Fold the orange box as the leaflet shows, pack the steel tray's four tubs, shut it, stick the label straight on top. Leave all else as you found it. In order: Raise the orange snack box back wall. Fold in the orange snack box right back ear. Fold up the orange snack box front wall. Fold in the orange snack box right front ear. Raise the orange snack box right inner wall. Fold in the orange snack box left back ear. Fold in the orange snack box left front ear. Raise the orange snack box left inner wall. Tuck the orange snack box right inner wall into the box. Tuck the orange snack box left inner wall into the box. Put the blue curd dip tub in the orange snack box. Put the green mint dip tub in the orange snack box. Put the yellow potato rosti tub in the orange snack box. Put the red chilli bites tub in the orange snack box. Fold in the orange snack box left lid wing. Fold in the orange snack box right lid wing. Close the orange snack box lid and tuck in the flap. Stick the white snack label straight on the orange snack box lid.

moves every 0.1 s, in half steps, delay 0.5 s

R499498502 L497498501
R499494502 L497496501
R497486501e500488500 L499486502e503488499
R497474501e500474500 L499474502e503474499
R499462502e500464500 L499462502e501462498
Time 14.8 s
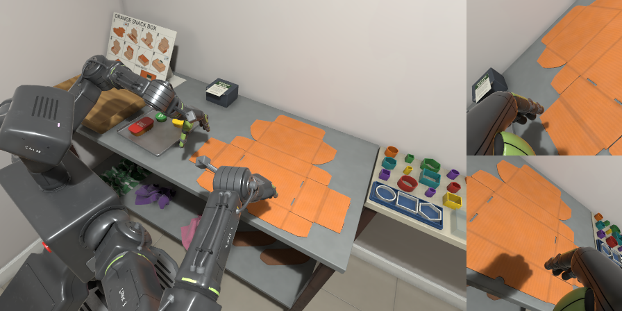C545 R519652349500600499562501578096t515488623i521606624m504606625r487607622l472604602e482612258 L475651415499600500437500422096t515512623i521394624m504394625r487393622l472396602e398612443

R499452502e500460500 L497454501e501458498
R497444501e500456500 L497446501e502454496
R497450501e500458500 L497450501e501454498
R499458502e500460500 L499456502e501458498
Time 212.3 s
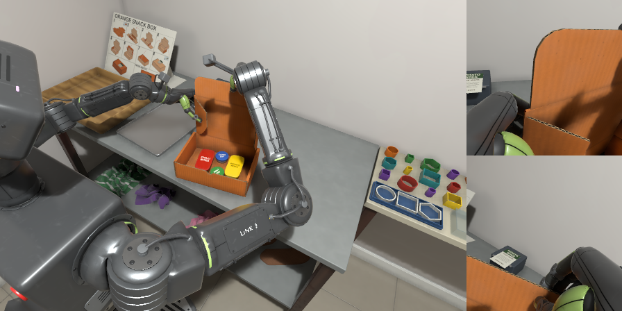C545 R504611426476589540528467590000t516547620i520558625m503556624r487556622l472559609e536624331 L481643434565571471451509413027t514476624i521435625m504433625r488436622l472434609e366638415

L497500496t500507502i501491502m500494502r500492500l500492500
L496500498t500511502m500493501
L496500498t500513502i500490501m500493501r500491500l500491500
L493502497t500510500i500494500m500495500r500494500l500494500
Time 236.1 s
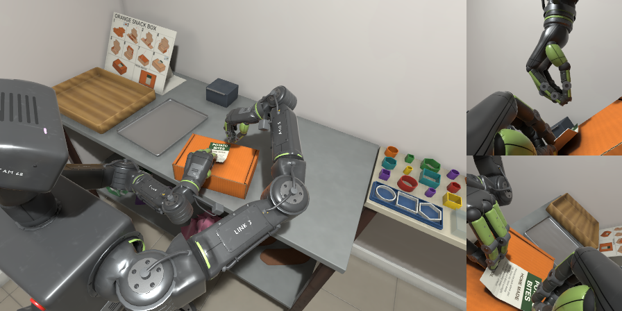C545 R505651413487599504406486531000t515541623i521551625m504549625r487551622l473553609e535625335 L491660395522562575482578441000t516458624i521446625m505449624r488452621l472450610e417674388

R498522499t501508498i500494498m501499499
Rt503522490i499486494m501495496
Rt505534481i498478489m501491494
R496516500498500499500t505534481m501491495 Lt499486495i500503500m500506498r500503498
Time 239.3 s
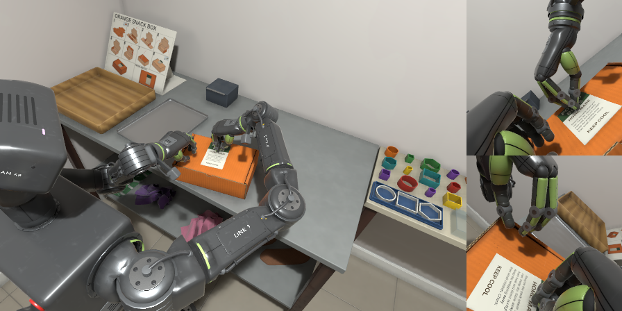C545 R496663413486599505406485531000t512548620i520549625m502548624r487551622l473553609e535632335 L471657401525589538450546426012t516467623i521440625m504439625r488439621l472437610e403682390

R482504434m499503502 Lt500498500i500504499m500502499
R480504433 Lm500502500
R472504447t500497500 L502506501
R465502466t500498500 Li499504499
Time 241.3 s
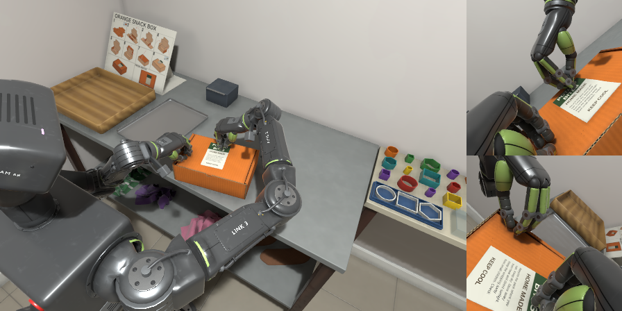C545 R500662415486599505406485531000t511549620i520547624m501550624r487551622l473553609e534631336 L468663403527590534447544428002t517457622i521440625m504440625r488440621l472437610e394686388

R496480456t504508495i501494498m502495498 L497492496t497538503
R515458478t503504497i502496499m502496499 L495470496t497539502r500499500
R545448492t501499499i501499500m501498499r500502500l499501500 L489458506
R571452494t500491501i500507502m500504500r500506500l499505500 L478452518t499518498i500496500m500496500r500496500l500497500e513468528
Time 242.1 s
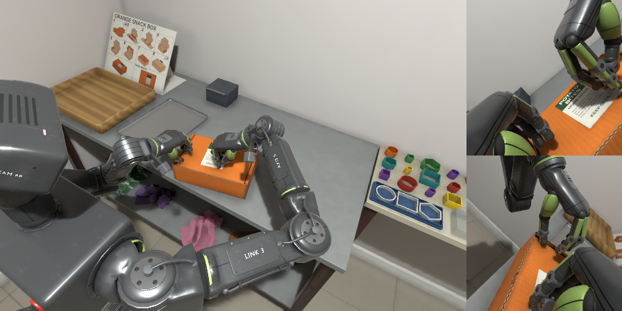C545 R498661393487599505406486531000t513549620i523547625m503551625r487551622l473553609e545632317 L468660403526590534446543428020t514475626i521440625m504440625r488440621l472437610e398684390

R592460492t501491501i500515500m501510500r500509500l500509500 L432466565
R586464491t501494501i499511499 L436468561
R552476493i499510499m500505500 L460478539
Ri499503498l500502500 L483492512
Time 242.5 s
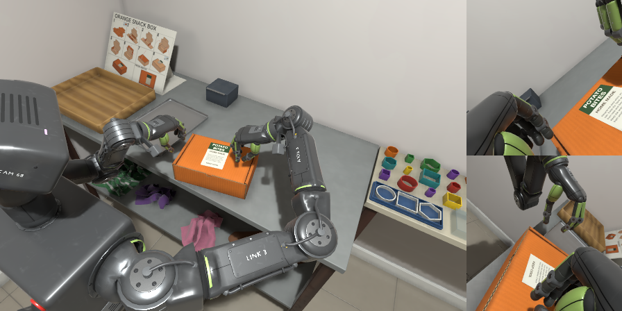C545 R516650391486599505406485532007t513535622i523555627m503558626r487560622l472562609e546627315 L460650411525591534446542427037t514488626i521436625m504436625r488435621l472434610e393676400

R500498500
Rt501501501i499498498
Rt501501501
hold
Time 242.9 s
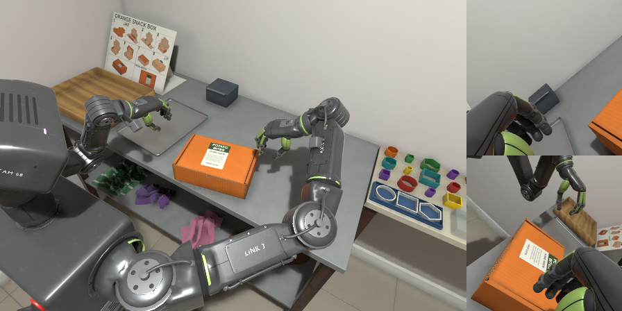C545 R536642390486599505406485532029t513525623i523568628m504569626r487568622l472570609e545622318 L446643425525591534445542427033t515478624i521431625m504430625r488430621l472428610e379672405

R496498498
L500500500
hold
hold
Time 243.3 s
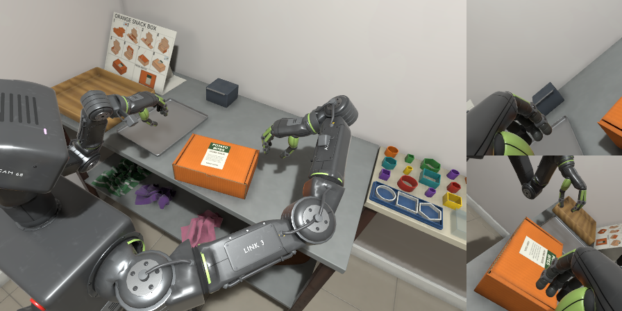C545 R539641390486599504406485532032t514523624i522570626m504570626r487570622l472572609e544620319 L444643427525591534446542427031t515477624i521430625m504430625r488429621l472428610e378671405

L497498501
hold
L498498499
hold
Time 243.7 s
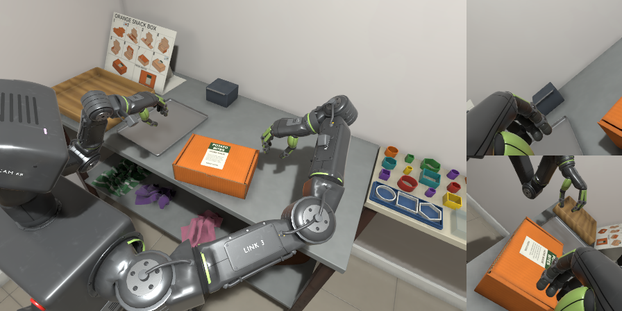C545 R539641390486599504406486532031t514524624i521570625m504570626r487570622l472572609e544620319 L444643427525591534446542427031t515477624i521430625m504430625r488429621l472428610e378672405

hold
hold
hold
hold
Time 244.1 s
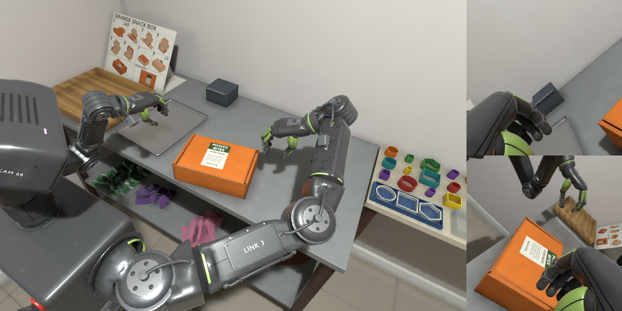C545 R539641390486599504406486532031t515524624i521570625m504570626r487570622l472572609e544620319 L444643427525591534446542427031t515477624i521430625m504430625r488429621l472428610e378672405

hold
hold
hold
hold
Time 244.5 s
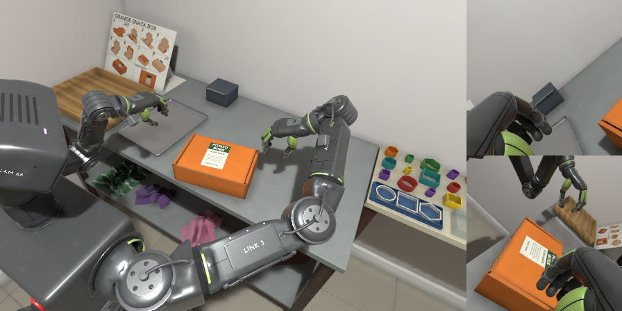C545 R539641390486599504406486532031t515524624i521570625m504570626r487570622l472572609e544620319 L444643427525591534446542427031t515477624i521430625m504430625r488429621l472428610e378672405

done
